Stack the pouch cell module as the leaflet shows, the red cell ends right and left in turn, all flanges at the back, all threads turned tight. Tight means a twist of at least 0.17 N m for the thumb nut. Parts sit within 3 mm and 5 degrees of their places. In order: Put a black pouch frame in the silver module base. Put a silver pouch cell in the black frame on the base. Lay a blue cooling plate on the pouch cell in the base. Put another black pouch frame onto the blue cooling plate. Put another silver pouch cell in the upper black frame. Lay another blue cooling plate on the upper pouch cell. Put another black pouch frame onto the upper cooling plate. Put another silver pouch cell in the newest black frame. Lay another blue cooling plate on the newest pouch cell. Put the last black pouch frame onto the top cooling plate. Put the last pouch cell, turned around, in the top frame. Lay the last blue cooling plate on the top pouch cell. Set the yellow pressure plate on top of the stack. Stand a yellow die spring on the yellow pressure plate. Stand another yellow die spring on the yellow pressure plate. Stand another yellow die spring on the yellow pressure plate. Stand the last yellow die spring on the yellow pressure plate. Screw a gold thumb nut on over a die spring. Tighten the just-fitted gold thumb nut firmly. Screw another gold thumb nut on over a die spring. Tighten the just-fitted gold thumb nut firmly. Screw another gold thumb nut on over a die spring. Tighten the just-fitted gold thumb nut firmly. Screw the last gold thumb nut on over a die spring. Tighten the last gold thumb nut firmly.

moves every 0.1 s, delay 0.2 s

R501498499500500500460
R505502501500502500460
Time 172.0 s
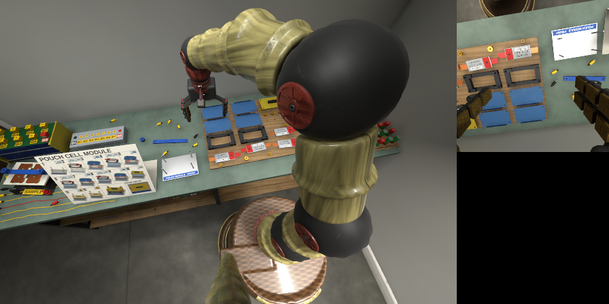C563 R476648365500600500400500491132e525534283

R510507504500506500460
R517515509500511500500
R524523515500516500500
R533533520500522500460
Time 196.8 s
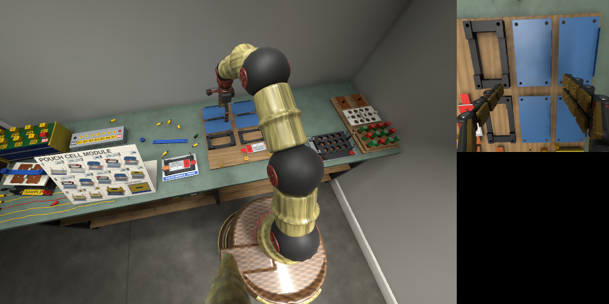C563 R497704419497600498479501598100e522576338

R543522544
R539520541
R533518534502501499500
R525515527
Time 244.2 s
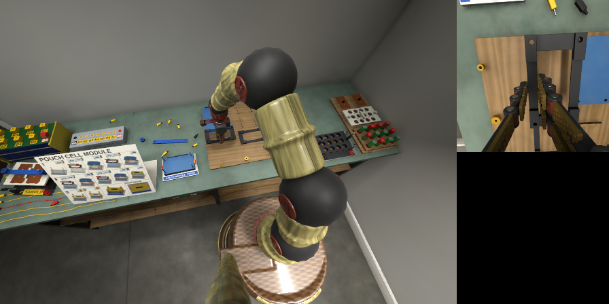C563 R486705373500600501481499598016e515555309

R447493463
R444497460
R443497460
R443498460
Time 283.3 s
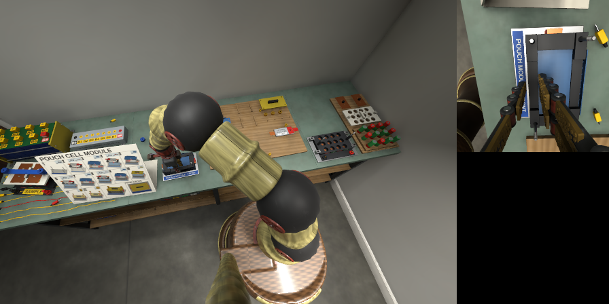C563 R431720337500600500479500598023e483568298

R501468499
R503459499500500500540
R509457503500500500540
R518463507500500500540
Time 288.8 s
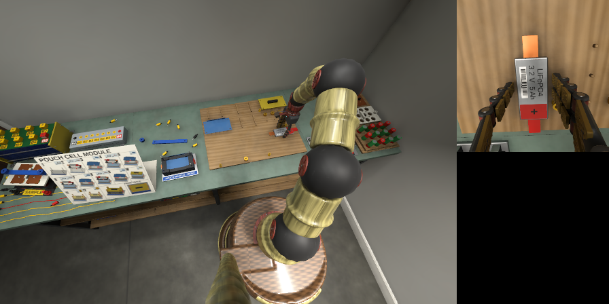C563 R582728400500600500480500598066e564579334

hold
hold
R500499499500500500495
hold
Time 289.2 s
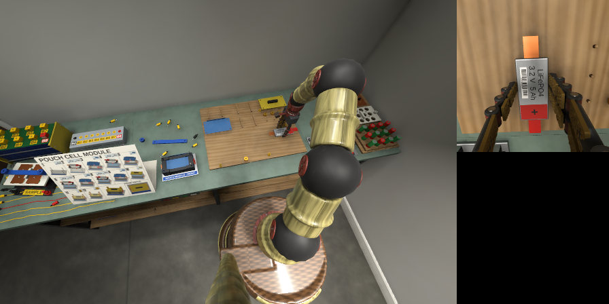C563 R581728400500600500480500598054e564579334

hold
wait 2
R499490499
R498481498
R494470498500497500500
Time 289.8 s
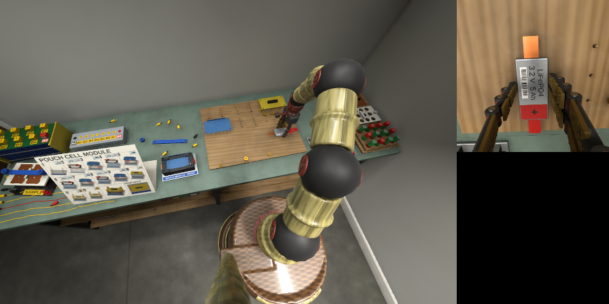C563 R581728400500600500480500598054e564578334

R487465494500492500500
R472467489500483499500
R457473483500475499500
R444476480500468500500
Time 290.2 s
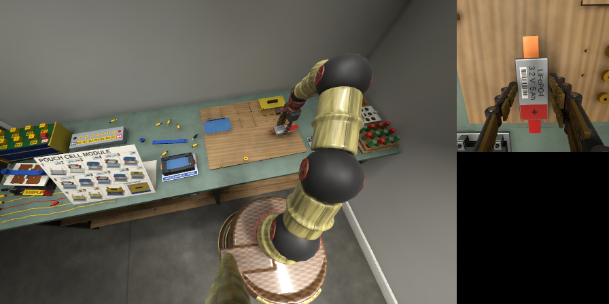C563 R578717399500600500473500596054e560569328

R438475478499464501500
R436475476499463501500
R436476476499462501500
R435478476500461501500
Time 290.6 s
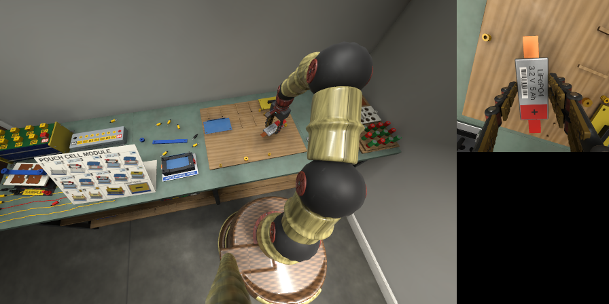C563 R555707391501600500432500573054e547559319

R435482475500461501500
R434487475499461501500
R433491475499460501500
R433495475499460501500
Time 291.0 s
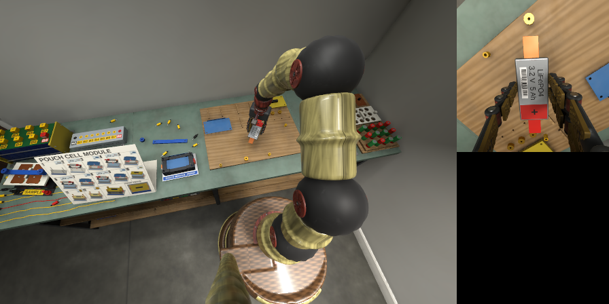C563 R528699381501600501403500526054e535552310

R433497475500460501500
R433498474499460501500
R433498474499459501500
R433498474499459501500
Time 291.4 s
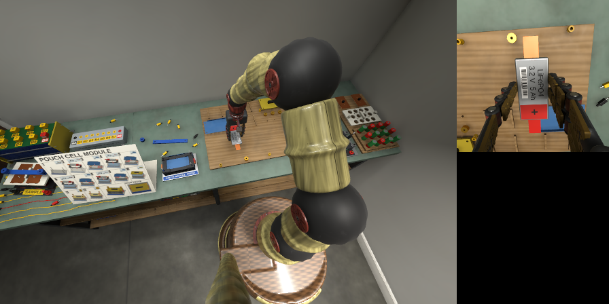C563 R500698371501600501405501468054e522550304

R433499475500460502500
R433499475500460502500
R433498475500460501500
R433498475499459501500
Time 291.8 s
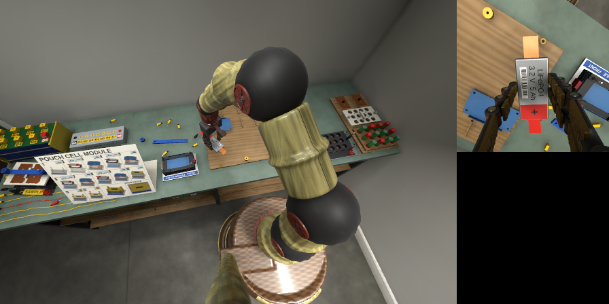C563 R473698361501600500438501421054e510552300

R434498475499460501500
R440499477500464502500
R448501480500469502500
R463508486500478502500
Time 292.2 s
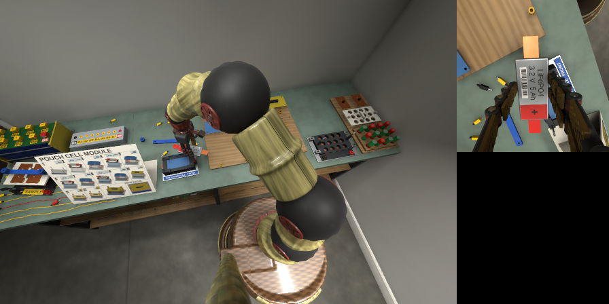C563 R445698351501600500491500400054e497556297

R478516491500486501500
R491519496499493501500
R497516499
R501509500
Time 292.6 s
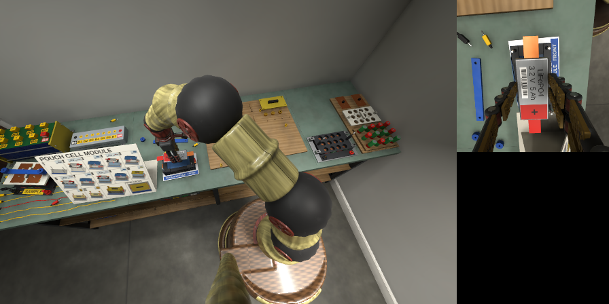C563 R432703346501600500520500402054e489561298

hold
hold
hold
hold
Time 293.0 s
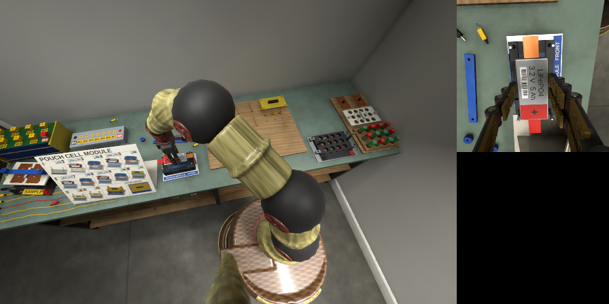C563 R431707346500600500521500402054e488562298

hold
hold
R502498499
hold
hold
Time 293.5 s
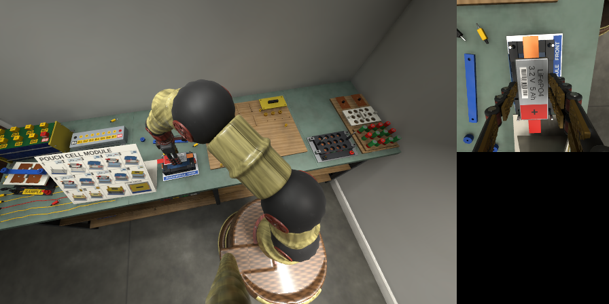C563 R431707346500600500521500402054e488562299

hold
R502502499
R502508499
R502514499
R501516500
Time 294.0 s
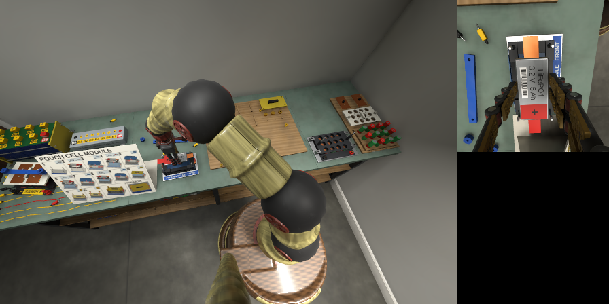C563 R432708346500600500521500402054e488563299

R501514499
R501509499
R501503499
R501499499
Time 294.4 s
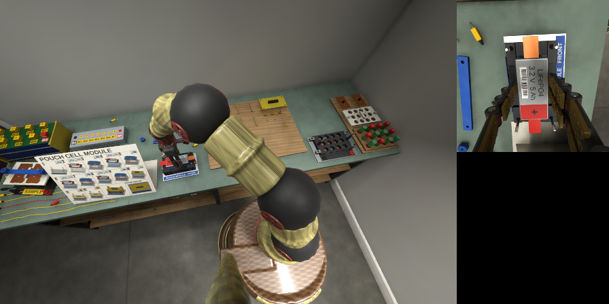C563 R432715346500600499521499402054e486567301

hold
hold
R501499499
R501501499
R502503499
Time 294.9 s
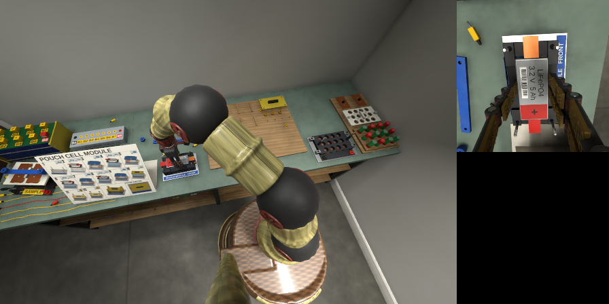C563 R432716346500600500521500402054e485568301

R502503500
R501503500
R501503499
R501503498
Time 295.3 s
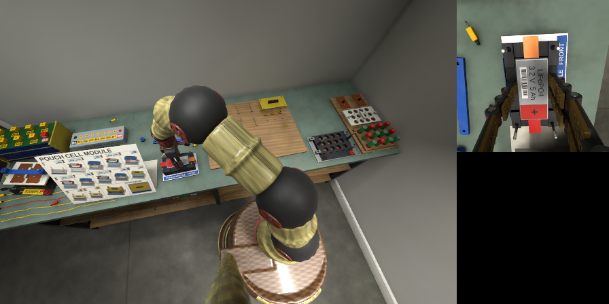C563 R432718346500600500521500402054e485569302

hold
R501498499
hold
hold
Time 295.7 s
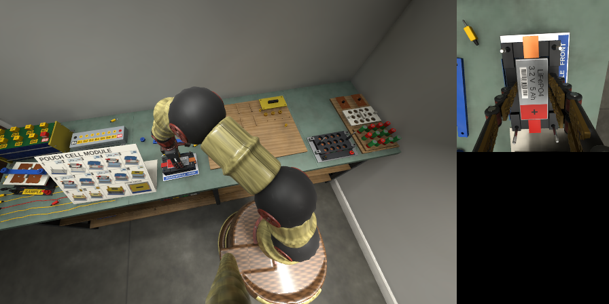C563 R432719346500600500521500402054e484570302

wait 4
R501498499501500500510
R501498499501500500507
hold
hold
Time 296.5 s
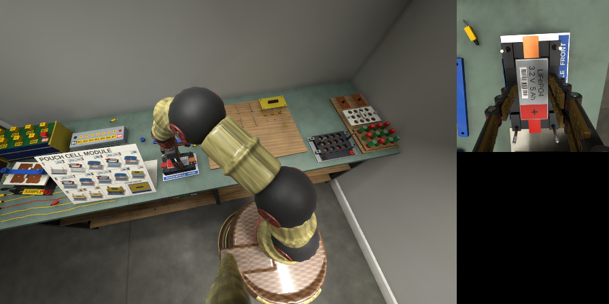C563 R432719346500600500521500402054e484570302

hold
hold
hold
hold
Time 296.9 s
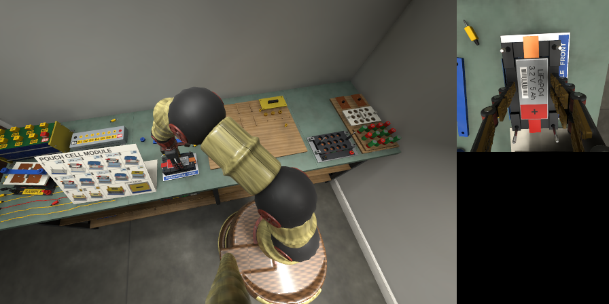C563 R432719346500600500521500402061e484569302

R501491499
R501482499
R501470500
R502463501500500500539
R506461506
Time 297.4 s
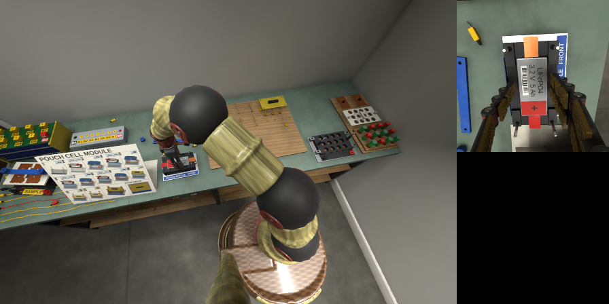C563 R432713346500600500521500402061e487566300

R512465512
R520476524
R527487535
R534495544
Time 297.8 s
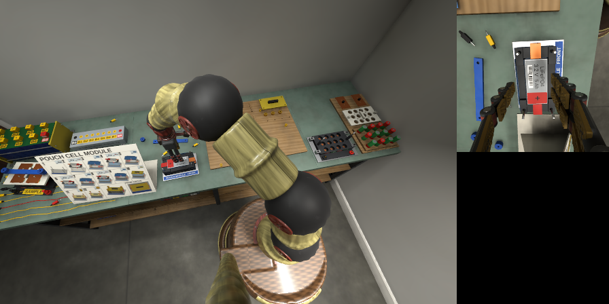C563 R436699352500600501521501402070e493559300

R538497549
R540498551
R540499551
R541500551501501500500
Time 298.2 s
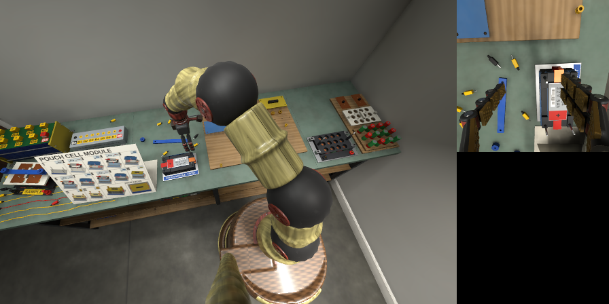C563 R451699371500600499521500402101e500560309

R541504551
R539511550
R537519548
R533528543
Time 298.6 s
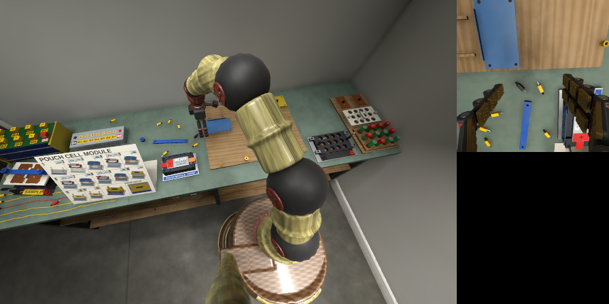C563 R467701393499600499520499402100e507566321

R529535536
R523535527
R517529520
R509521511
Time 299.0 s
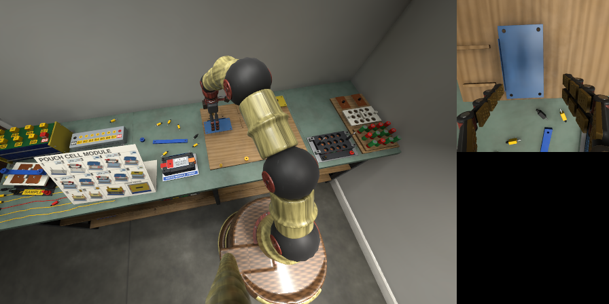C563 R479715408500600499520499402100e510578333

R505515504
R501507500
hold
hold
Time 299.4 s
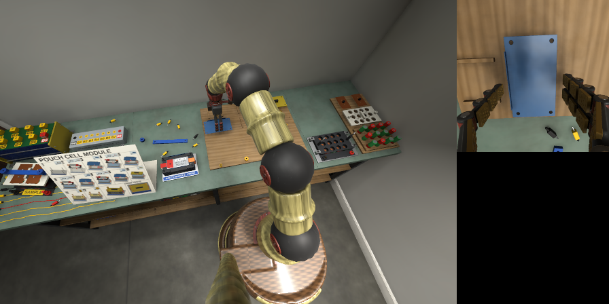C563 R482722411500600500520500402100e511584336

hold
hold
R501506499
R502513499
R502516499
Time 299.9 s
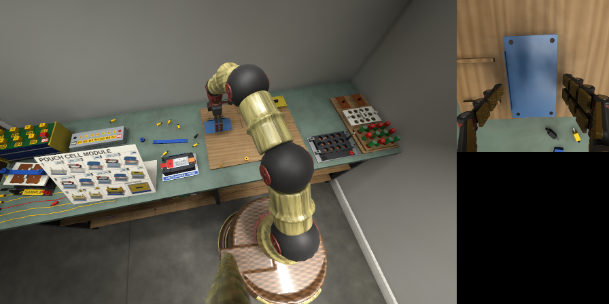C563 R481722412500600500520500402100e510585337

R501512500500501500500
R501507500
R501502499
hold
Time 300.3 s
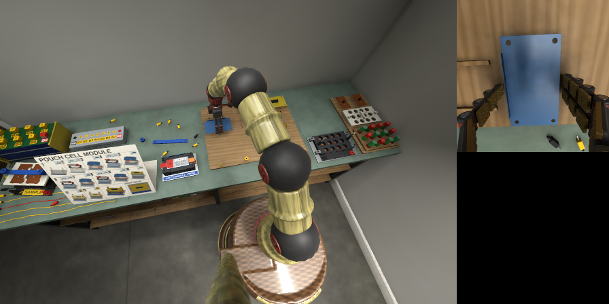C563 R482729411500600500519500402100e510589339

R501498499500500500488
hold
hold
hold
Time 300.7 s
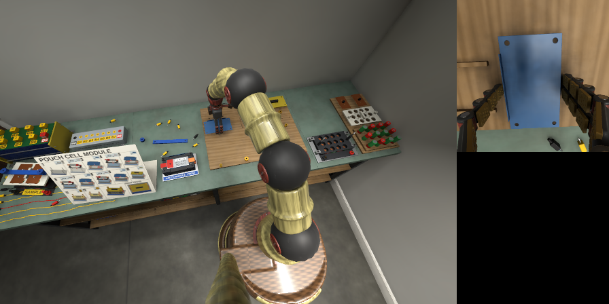C563 R482729412500600500519500402100e510589339

hold
hold
hold
hold
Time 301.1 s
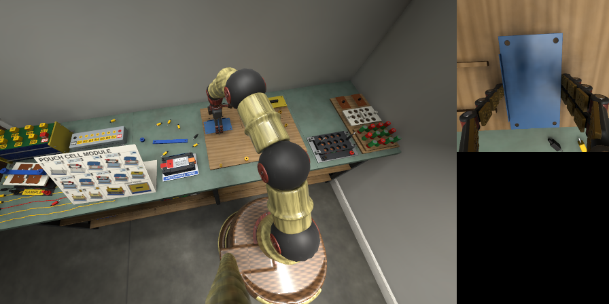C563 R482729412500600500519500402094e510589339

hold
R501498499501500501490
hold
R501498499500500500500
